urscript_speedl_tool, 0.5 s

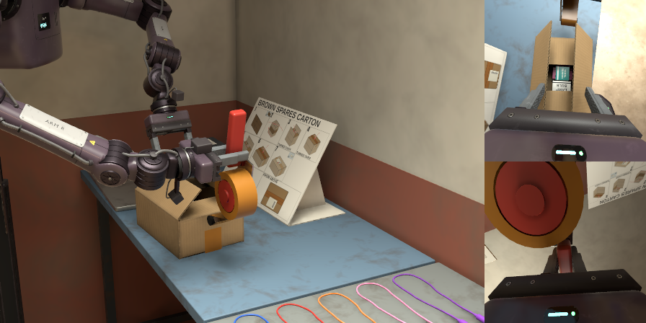R -10 404 1367, 87 -2 50, -49 -24 84, 22. L -176 495 1624, 24 88 -41, -86 0 -51, 80. Base. Camera 1511, 0 30 96, 100 1 0

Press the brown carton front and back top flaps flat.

speedl(in_tool([0.098, 0.014, 0.013, -0.02, 0.02, 0.03]), a=5) # right
rq_move(255) # right
speedl(in_tool([-0.062, -0.010, 0.104, 0.01, 0.00, -0.02]), a=5) # left
rq_move(70) # left
set_base([0.000, 0.000, 0.000])
